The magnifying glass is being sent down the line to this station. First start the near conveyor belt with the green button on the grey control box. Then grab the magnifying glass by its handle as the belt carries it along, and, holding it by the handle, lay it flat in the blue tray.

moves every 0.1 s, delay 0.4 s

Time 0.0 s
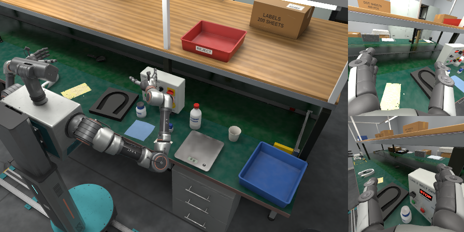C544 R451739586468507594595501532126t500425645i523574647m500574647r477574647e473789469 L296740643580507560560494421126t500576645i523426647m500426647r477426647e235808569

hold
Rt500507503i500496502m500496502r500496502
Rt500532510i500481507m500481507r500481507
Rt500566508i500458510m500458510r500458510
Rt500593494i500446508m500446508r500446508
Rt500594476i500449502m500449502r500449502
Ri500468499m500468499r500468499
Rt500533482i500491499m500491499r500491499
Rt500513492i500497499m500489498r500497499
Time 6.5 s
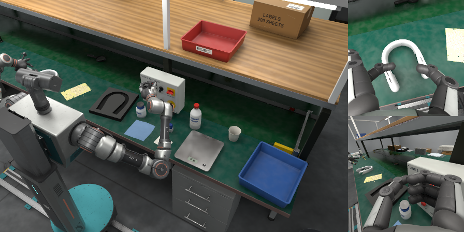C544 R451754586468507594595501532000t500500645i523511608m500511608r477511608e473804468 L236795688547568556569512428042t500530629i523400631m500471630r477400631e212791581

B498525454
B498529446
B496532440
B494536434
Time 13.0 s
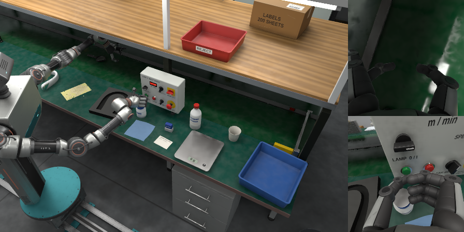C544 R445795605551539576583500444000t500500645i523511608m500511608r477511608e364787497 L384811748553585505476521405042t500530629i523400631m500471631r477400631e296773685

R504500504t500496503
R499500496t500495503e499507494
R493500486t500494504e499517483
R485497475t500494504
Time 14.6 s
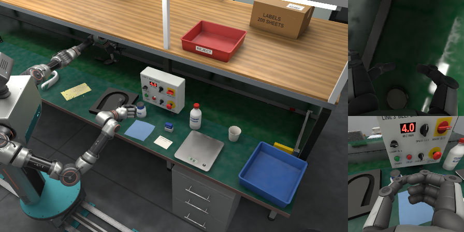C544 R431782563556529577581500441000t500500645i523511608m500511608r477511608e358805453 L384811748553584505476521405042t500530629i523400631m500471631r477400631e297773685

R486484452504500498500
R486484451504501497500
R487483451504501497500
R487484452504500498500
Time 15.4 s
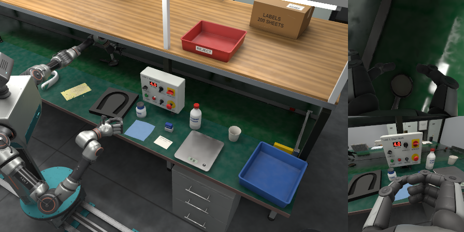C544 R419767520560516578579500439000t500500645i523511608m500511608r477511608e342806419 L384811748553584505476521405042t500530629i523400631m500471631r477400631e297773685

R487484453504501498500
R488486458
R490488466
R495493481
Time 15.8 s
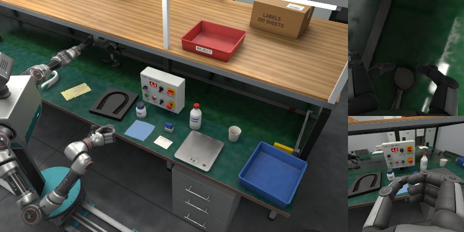C544 R413760499562510578578501438000t500500645i523511608m500511608r477511608e329803404 L384811748553584505476521405042t500530629i523400631m500471631r477400631e297773685

R499498494
hold
hold
hold
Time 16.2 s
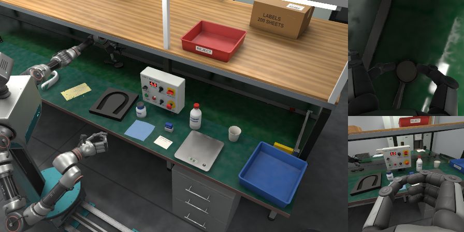C544 R408754482563507578578501437000t500500645i523511608m500511608r477511608e320800396 L384811748553584505476521405042t500530629i523400631m500471631r477400631e297773685

hold
hold
hold
hold
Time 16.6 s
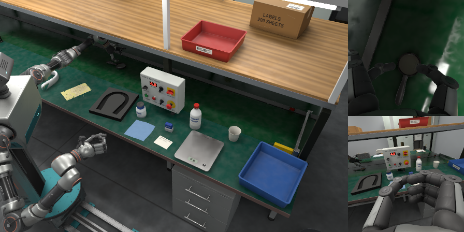C544 R408754482562507578578501437000t500500645i523511608m500511608r477511608e320800396 L384811748553585505476521405042t500530629i523400631m500471631r477400631e297773685

hold
L501507500
L502515501500499500500
L504521501
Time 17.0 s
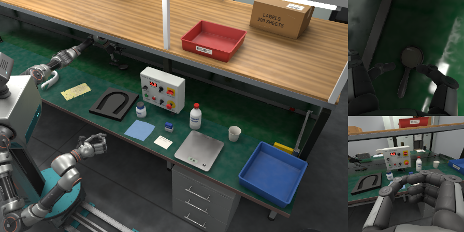C544 R408754482562507578578501437000t500500645i523511608m500511608r477511608e320800396 L384811748553584505476521405042t500530629i523400631m500471631r477400631e297773685

L505523500500499501500
L507525497
L510526495500499500500
L512523495
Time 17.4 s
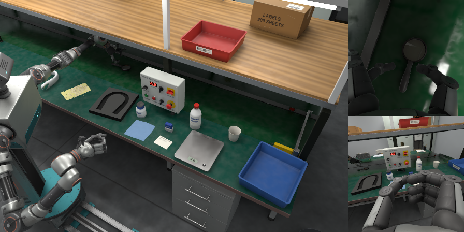C544 R408754482562507578578501437000t500500645i523511608m500511608r477511608e320800396 L384816749553585505477521405042t500530629i523400631m500471630r477400631e298775684

L513518494t500497500i500498498m500503500r500498498
L513512493t500494500m500505500
L513506493
L512503493m500505500
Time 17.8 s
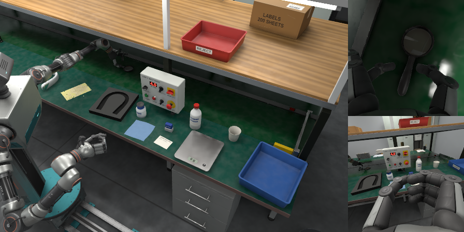C544 R408754482562507578578501437000t500500645i523511608m500511608r477511608e320800396 L388827747553585506478520405042t500530629i523400631m500471631r477400631e302779682

L512502493m500505500
L513501493t500498500m500505500
L513501493t500498500m500505500
L513501492t500502500m500505500
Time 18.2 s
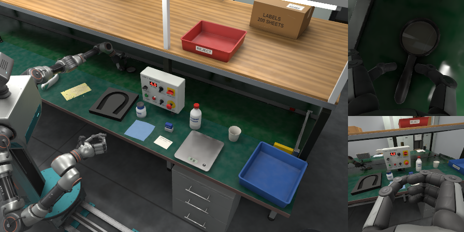C544 R408754482562507578578501437000t500500645i523511608m500511608r477511608e320800396 L394831744553585506478520405033t500526629i523400632m500475630r477400632e306780680

L513501492m500505500
L514501493m500505500
L513501493m500505500
R500500500 L513502492m500505500
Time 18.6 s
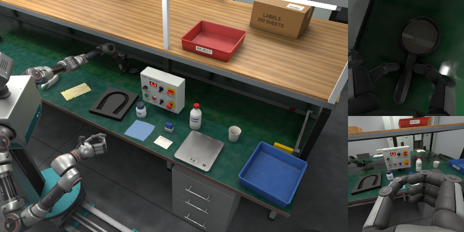C544 R408754482562507578578501437000t500500645i523511608m500511608r477511608e320800396 L399832741553585506478520405026t500524629i523401632m500481630r477401632e310780679

L513502492m500505500
L513501493m500505500
L514501493m500505500
L514500493m500505500
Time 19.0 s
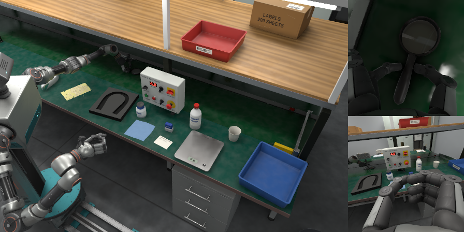C544 R408754482562507578578501437000t500500645i523511608m500511608r477511608e320800396 L405832738553585506478520405021t500525628i523401632m500486630r477401632e314780677

L513499493t500497501m500501500
L513495493t500492498i500498498m500506496r500498498
L513490492t500486494i500501501m500515489r500501501
L512483493t500484493i500505504m500519487r500505504
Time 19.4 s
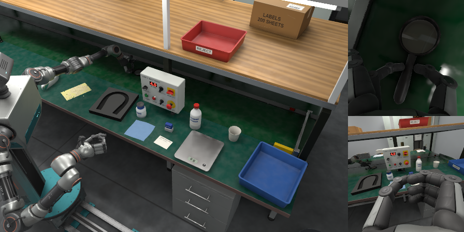C544 R408754482562507578578501437000t500500645i523511608m500511608r477511608e320800396 L411832734553585506478520405016t500525628i523401632m500491631r477401632e319779675

L510477494i500507505m500518488r500507505
L508473495i500507505m500518487r500507505e503494499
L506473496t500484491i500506504m500521484r500506504
L503483498t500483489i500507504m500523481r500507504
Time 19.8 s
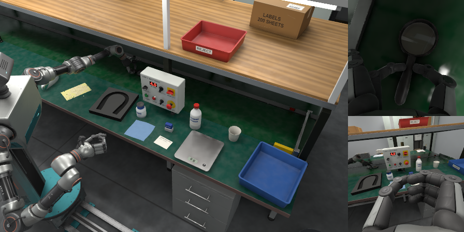C544 R408754482562507578578501437000t500500645i523511608m500511608r477511608e320800396 L417829731552585506478520405011t500522629i523402633m500493630r477402633e322777674

L501494500t500481488i500507504m500526478r500507504
Lt500480486i500507504m500527476r500507504
Lt500478486i500507503m500529476r500507504
L499499498i500506503
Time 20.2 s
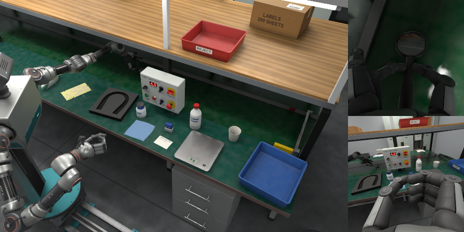C544 R408754482562507578578501437000t500500645i523511608m500511608r477511608e320800396 L420818729553585506478521405010t500521630i523409639m500493630r477409639e324774674

L496496489
L491494478t500477485i500503502m500529475
L487492466
L484490458
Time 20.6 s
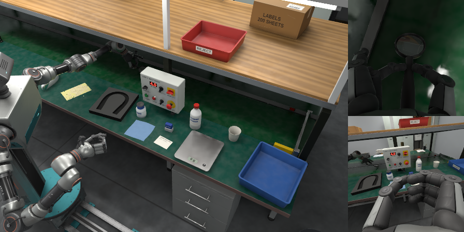C544 R408754482562507578578501437000t500500645i523511608m500511608r477511608e320800396 L420817729552585506478521405010t500521630i523418643m500494631r477417643e324774675

L483490453500502499500e464510510
L483490451499503499500e468506508
L483489451498505500500e474501507
L484489451499506500500e478499506
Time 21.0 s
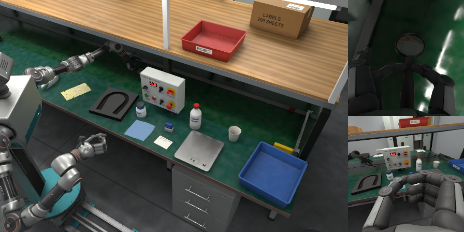C544 R408754482562507578578501437000t500500645i523511608m500511608r477511608e320800396 L416814718552585507478521405010t500520631i523421645m500493631r477420644e310781679

L485489451499506500500e482499504
L486490450498507500500
L487490450498507500500
L488490450499506500500
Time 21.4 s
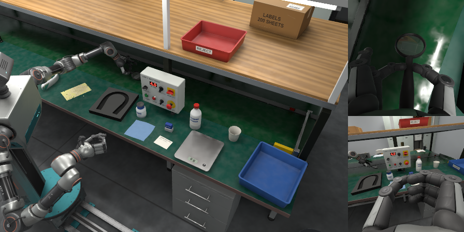C544 R408754482562507578578501437000t500500645i523511608m500511608r477511608e320800396 L409810696553584504474522406010t500520631i523422645m500493632r477420644e297783682

L489490450499506500500e500501500
L491490449499506500500e506506497
L492490449499506499500e509507496
L493491449499507499500
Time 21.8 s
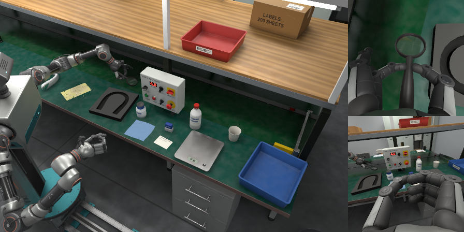C544 R408754482562507578578501437000t500500645i523511608m500511608r477511608e320800396 L403805674554584499465521409010t500520631i523422645m500493632r477420644e292781683

L495491449499507500500
L496490449499506500500
L497491448499506500500e527513487
L498492448499506500500e531515483
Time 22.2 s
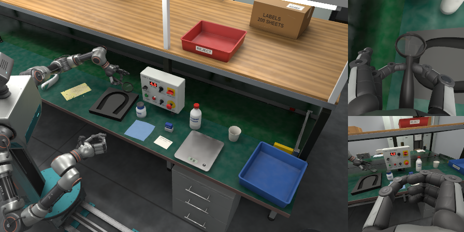C544 R408754482562507578578501437000t500500645i523511608m500511608r477511608e320800396 L398801651554584494458521412010t500520631i523422645m500493632r477420644e295784682

L499492449499506500500e533513481
L501492449499506500500e535511479
L502493448499506500500e537510476
L503493448499506499500e538509473
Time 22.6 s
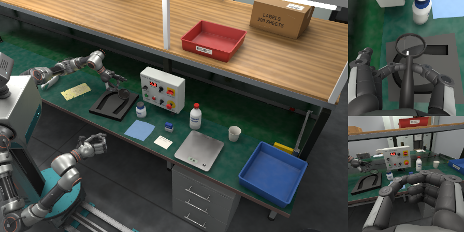C544 R408754482562507578578501437000t500500645i523511608m500511608r477511608e320800396 L397798628554584489450521416010t500520631i523422645m500493632r477420644e307789676

L504493449499506499500e537508471
L505493449499506500500e536499473
L506494449499506500500e535491475
L507494449499506499500e534494471
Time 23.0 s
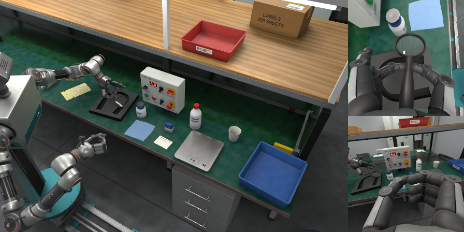C544 R408754482562507578578501437000t500500645i523511608m500511608r477511608e320800396 L397794605553583483442521421010t500520631i523422645m500493632r477420644e324793666

L509494450499507499500e532497467
L510495450499507500500e530489471
L510495450499506500500e529487469
L511495450499505499500e526493464
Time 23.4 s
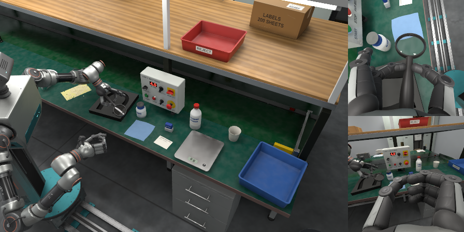C544 R408754482562507578578501437000t500500645i523511608m500511608r477511608e320800396 L400792582551583478436520426010t500520631i523422645m500493632r477420644e340792653

L513495450499506499500e524494460
L515496451499506499500e521494460
L516496451499506499500e519493459
L516496451499506499500e516493460
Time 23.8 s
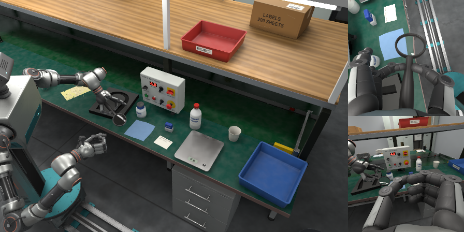C544 R408754482562507578578501437000t500500645i523511608m500511608r477511608e320800396 L404789559549583473429520432010t500520631i523422645m500493632r477420644e353788638

L517496452499504499500e514492459
L517497453e512492459
L516498458
L514498466
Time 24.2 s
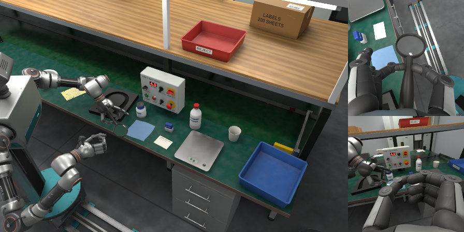C544 R408754482562507578578501437000t500500645i523511608m500511608r477511608e320800396 L411788537547582469423520439010t500520631i523422645m500493632r477420644e362784620

L508498482
L503499496
hold
L500500501
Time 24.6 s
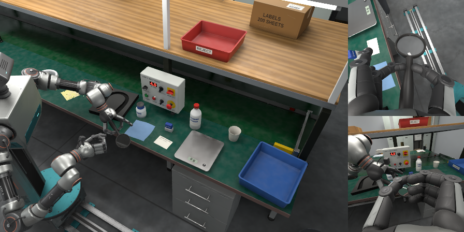C544 R408754482562507578578501437000t500500645i523511608m500511608r477511608e320800396 L418787517546582467422521441010t500520631i523422645m500493632r477420644e367780603

L500500500
B502499501
B506496502
B510493503
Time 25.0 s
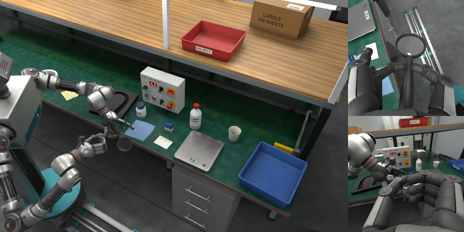C544 R408754482562507578578501437000t500500645i523511608m500511608r477511608e320800396 L419786514547582467422521441010t500520631i523422645m500493632r477420644e367779602

B515491504
Lt500478483i500500499r500501500 B519488505
B522485507
B526483508
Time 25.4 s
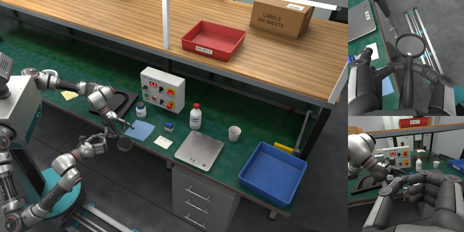C544 R410754482562507578578501438000t500500645i523511608m500511608r477511608e323800395 L421786514547582467422521440010t500520631i523422645m500493632r477420644e369779601

Lr500502500 B530480509
B533478510
B536476511
B539472512
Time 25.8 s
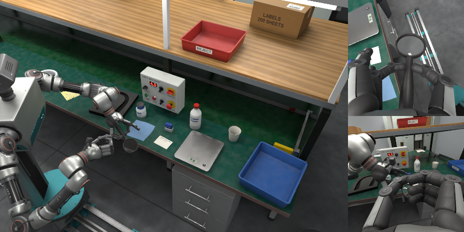C544 R420754479561507579579501439000t500500645i523511608m500511608r477511608e336800390 L430786511548582468423521439010t500520631i523423645m500493632r477421645e378779597

B542470513
B544468513
B546465514
B549463515
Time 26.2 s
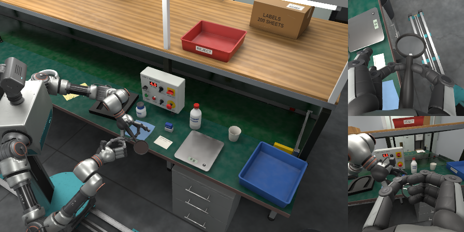C544 R437754474558507581581501442000t500500645i523511608m500511608r477511608e357800383 L447786507549582469425521437010t500520631i523422645m500493632r477423645e392779591

B551461516
B552459516
B552457517
B553455517
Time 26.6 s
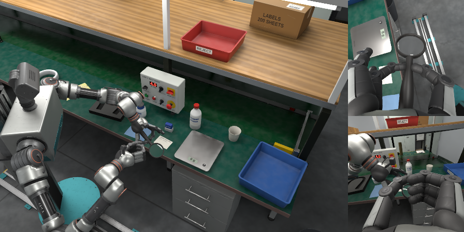C544 R461754468555507583584501445000t500500645i523511608m500511608r477511608e385800372 L468786501550582472428521434010t500520631i523422645m500493632r477423645e410779582

B554454517
B554452518
B553451518
B553451518
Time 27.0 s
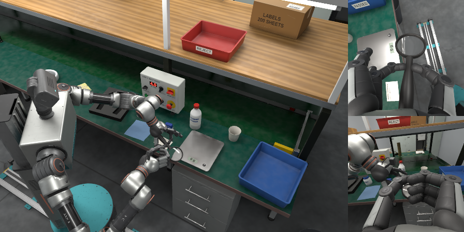C544 R488754460550507586586501450000t500500645i523511608m500511608r477511608e417800361 L494786494551582474432521430010t500520631i523422645m500493632r477423645e432779572

B553450518
B552449518
B550448517
B548449517
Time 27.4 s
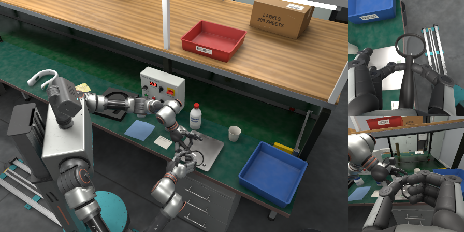C544 R517754452545507589589501454000t500500645i523511608m500511608r477511608e452800349 L521786486552582477436521426010t500520631i523422645m500493632r477423645e455779560

B547450517
B545451517
B542451516
B540452515
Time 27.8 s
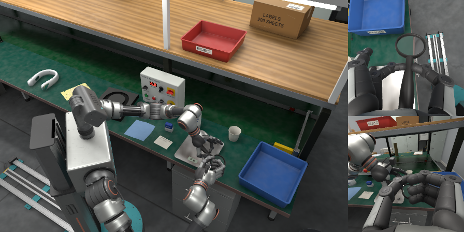C544 R546754444540507591591501459000t500500645i523511608m500511608r477511608e486800338 L548787478554582480440521423010t500520631i523422645m500493632r477423645e478779549

B539455515
B536457514
L500500502500500500500 B532459513
B530461512
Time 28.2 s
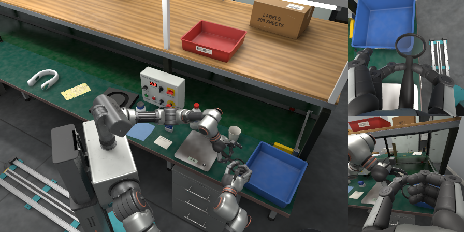C544 R572754437536507593593501464000t500500645i523511608m500511608r477511608e517800327 L572787472555582483444520420010t500520631i523422645m500493632r477423645e498779538

B528464511
B525467510
B522470510
B519473509
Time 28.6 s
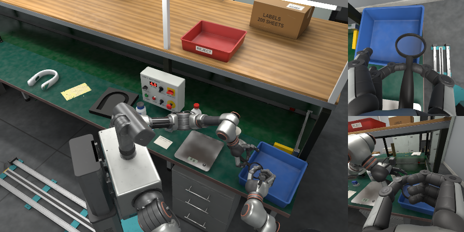C544 R593754432532507595595501468000t500500645i523511608m500511608r477511608e542800320 L592787466555582485447521418010t500520631i523422645m500493632r477423645e514779529

B516477507
B514481505
B511484505
B508488504
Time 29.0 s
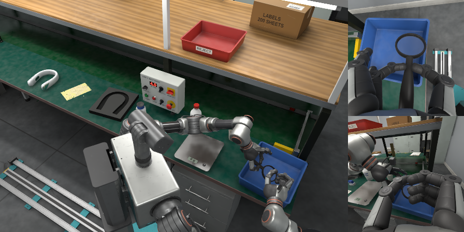C544 R609754427529507596596501471000t500500645i523511608m500511608r477511608e560800314 L607787462556582487450521416010t500520631i523422645m500493632r477423645e526779522

B505493502
B502497501
hold
hold
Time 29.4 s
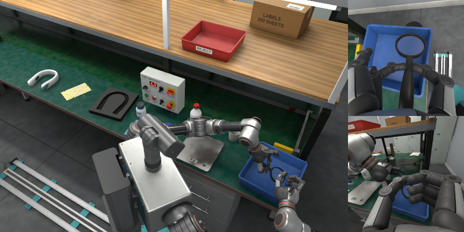C544 R617754425527507596596501473000t500500645i523511608m500511608r477511608e569800311 L614787459556582488451521415010t500520631i523422645m500493632r477423645e532779519

hold
hold
L507505507500496499500
L515510515500492498500
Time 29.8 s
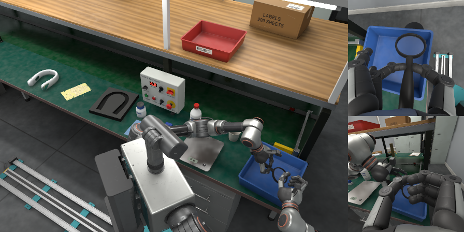C544 R618754425527507596596501473000t500500645i523511608m500511608r477511608e570800311 L615786459556582488452521415010t500520631i523422645m500493632r477423645e533779519

L521515520500489497500
L524519523500486497500
L522525521500485496500
L518531517500486496500
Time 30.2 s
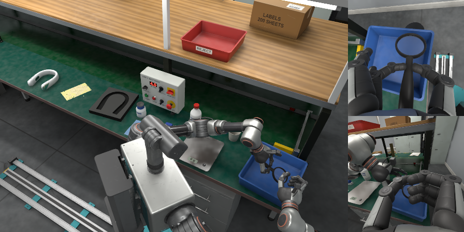C544 R618754424527507596596501473000t500500645i523511608m500511608r477511608e570800311 L618788461557582491456521413010t500520631i523422645m500493632r477423645e532780519

L512535512500487496500e496512498
L507535506500488497500e497504502
L503533502500493498500e498500504
L500530501
